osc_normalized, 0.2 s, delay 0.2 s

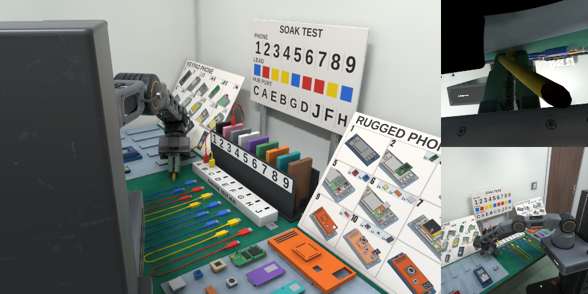R 497 -181 822, -76 10 -64, -14 -99 0, 7. Base. Camera -461 -154 1307, 90 -16 -39, -18 -98 0

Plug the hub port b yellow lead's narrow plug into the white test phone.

[-0.030, -0.005, 0.217, -0.118, -0.137, -0.097, 1.00, 0.000, 0.000, 0.000]
